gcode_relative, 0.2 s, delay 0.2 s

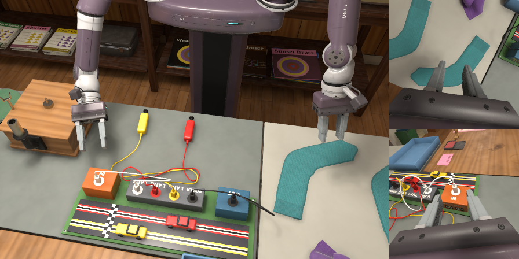R 538 -293 137, 84 29 -46, 33 -95 0, 50. L 455 360 206, 37 16 -92, 24 -97 -8, 36. Base. Camera 1037 83 891, -62 -10 -78, -15 99 0

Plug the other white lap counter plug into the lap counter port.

T1 G91 G1 X-18.0 Y-5.8 Z24.8 A-2.5 B6.9 C-0.1 S75.8
